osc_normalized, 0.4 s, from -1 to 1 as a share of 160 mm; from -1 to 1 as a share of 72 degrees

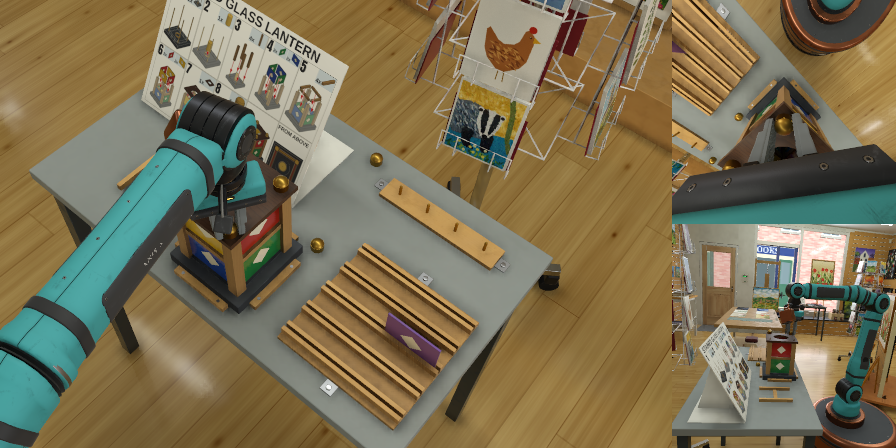R 501 99 211, 0 0 -100, -85 53 0, 24. Camera 78 -397 1172, 46 32 -83, 62 -78 4

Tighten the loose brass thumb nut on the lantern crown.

[0.000, 0.000, 0.000, -0.006, -0.002, -0.649, 1.00]
